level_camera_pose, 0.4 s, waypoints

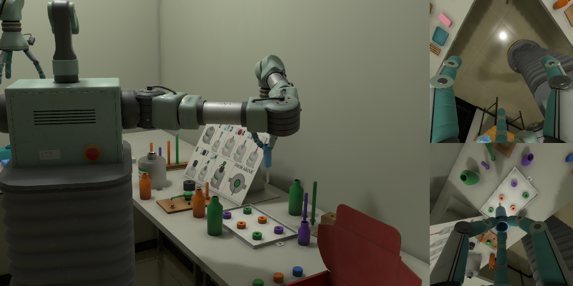R 173 407 1499, 1 100 0, -75 0 -66, 22, tips 0 -17 146, 18 10 147, -17 11 147. L -656 214 1606, 0 100 0, 98 0 19, 142, tips 0 82 147, 71 -41 147, -71 -41 147. Base. Camera 687, 0 26 97, 100 -1 0
R543602625501600500425500434022t500500500i500500500m500500500 L336554652500600500598500519142t500500500i500500500m500500500 B500500500

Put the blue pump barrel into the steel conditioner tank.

R509601646500600500425500434007t500511494i483490490m517489490
